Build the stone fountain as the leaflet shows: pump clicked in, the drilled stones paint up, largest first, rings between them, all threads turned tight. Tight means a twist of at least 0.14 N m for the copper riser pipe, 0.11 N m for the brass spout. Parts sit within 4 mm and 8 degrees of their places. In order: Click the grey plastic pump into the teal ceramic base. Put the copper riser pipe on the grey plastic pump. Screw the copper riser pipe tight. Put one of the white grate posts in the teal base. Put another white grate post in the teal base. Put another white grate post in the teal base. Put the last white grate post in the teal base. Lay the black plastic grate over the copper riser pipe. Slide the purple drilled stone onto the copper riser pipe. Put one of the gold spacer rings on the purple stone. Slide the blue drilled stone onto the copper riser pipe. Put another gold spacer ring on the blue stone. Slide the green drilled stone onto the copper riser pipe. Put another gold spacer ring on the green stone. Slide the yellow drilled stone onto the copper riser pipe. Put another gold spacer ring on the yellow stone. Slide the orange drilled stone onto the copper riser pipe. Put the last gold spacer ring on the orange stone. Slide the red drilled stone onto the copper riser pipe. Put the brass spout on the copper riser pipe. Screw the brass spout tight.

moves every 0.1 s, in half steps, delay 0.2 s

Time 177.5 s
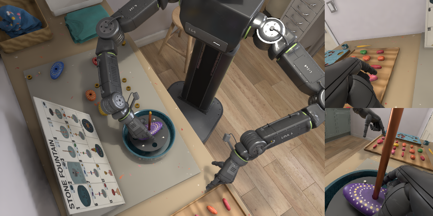C562 R503740351543587524549500413048t513498605i513580605m506537563r492534556l482533550e463688432 L562734305458590507532508594060t512510603i513413604m505463562r492467555l482467550e654677357

R460468494500508500500 L450496580500506500500t500489493i500512486
R447462505500516502500 L432490609502508500500i500509491
R436462525498524502500 L417480632502512500500t499497495i501508496
R424466548498532502500e444472579 L409470645504516501500t504504492i501503499
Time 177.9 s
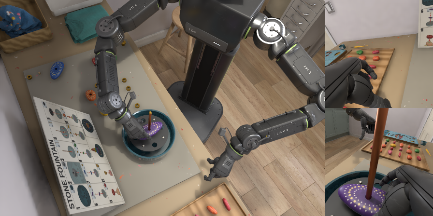C562 R498736350544587523546500411048t513498605i513580605m506537563r492534556l482533550e462686433 L556734315458590508534507594031t509491603i513431592m505463562r492467555l482467550e653679356

R411472574496542501500e433470614 L404472650504518501500i501503500e439526471
R397478596496550501500e431468642 L402478650504518501500t499500489i500502500e424532467
R387486613494558501500e440470663 L398490647504518501500t500492493
R380492622493564503500e455470673 L394498647504520503500t500498500i500502500
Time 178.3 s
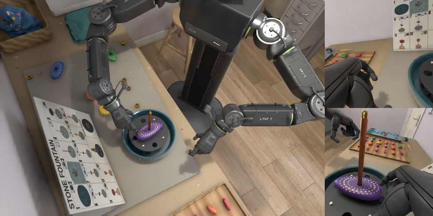C562 R483731361546588509522498403048t513498605i513580605m506537563r492534556l482533550e451682449 L539730341459590514543506590030t513493593i514437591m505463562r492467555l482467550e645683352

R377498626493568503500e471464672 L391504644504522503500t500497501i500505499m500501499r500500499l500500499
R377502626493568503500 L389510642506522503500t500498498i499500500m500501500r500499500l501500500
R379502626493568505500 L387516637506522503500i500498500m500500501
R381504626495568505500 L387520637507522505500t500501499i500499500r500500501e357560510
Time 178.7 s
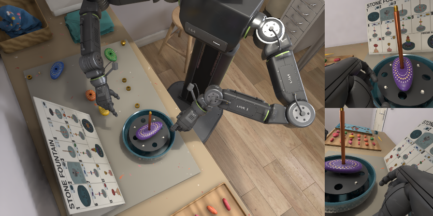C562 R462731380544589488485495401048t513498605i513580605m506537563r492534556l482533550e445676477 L522731364460589521553504585023t513487592i514439591m505464562r492466555l482467550e626692348

R383506629497570506500 L388526635507524505500t500499499i500503499m500500499r500500499l500500499e357556522
R385508629499570504500 L388532634507524505500t500498500i500500501m499500500r500501500l499500500e362552535
R385508629499570504500 L388540632507522505500t500496499i500501500r500500499l500500499e368552546
R385510627501570504500 L391550628507520505500i500498500m500500501r500500501l500500501e374550559
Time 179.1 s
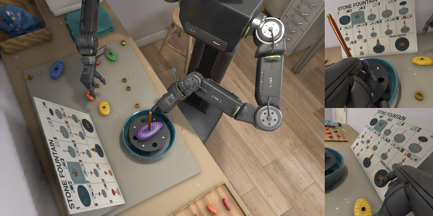C562 R445732397535590473453492412048t513498605i513580605m506537563r492534556l482533550e449671500 L505735383461588528562502579022t513486591i514440591m505463562r492466555l482467550e603702351

R387510623502568502500 L398566619507518505500t501499500e389550567
R391508614502564502500 L408578606507516505500e407548572
R408502594502550502500 L428578583506512503500
R429498571502536502500 L449570557504508503500
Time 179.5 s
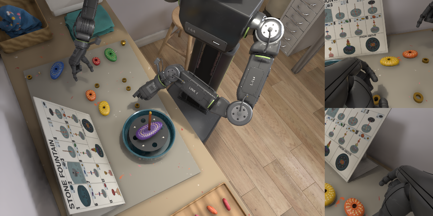C562 R424734419520590462422492438048t513498605i513580605m506537563r492534556l482533550e455667514 L487746404463585537571500571021t514484590i514438591m505463563r492466556l482467550e584710361

R457496544 L473546531
L490526513500502502500
R493496509500504500500
R500498502
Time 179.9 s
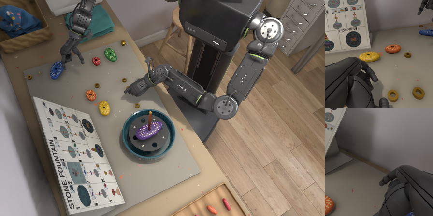C562 R416734426515590460415492448048t513498605i513580605m506537563r492534556l482533550e457666518 L481753410464585539572500569021t514484590i514438591m505463563r492466556l482467551e578714367

R502498500 L502500500
hold
L502500500
L497508504
L493518509
